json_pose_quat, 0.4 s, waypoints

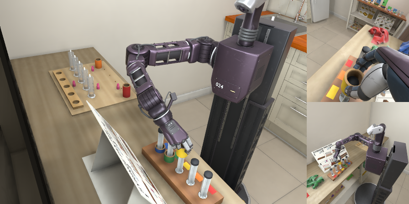R 445 37 161, -37 9 -92, 22 98 1, 34, tips 14 16 104, 19 62 105, 5 63 105, -9 36 47, -19 35 42. Base. Camera 1004 369 765, -63 -54 -56, -68 73 6
{"arm": {"position": [0.445, 0.037, 0.161], "rotation": [0.195, -0.106, -0.975, -0.024], "gripper": 0.034, "thumb": [0.014, 0.016, 0.104], "index": [0.019, 0.062, 0.105], "middle": [0.005, 0.063, 0.105], "ring": [-0.009, 0.036, 0.047], "little": [-0.019, 0.035, 0.042]}, "base": [0.000, 0.000, 0.000]}

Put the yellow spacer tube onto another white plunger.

{"arm": {"position": [0.445, 0.036, 0.099], "rotation": [0.198, -0.106, -0.974, -0.023], "gripper": 0.020, "thumb": [0.014, 0.034, 0.100], "index": [0.019, 0.054, 0.103], "middle": [0.005, 0.054, 0.102], "ring": [-0.009, 0.036, 0.046], "little": [-0.018, 0.034, 0.043]}}
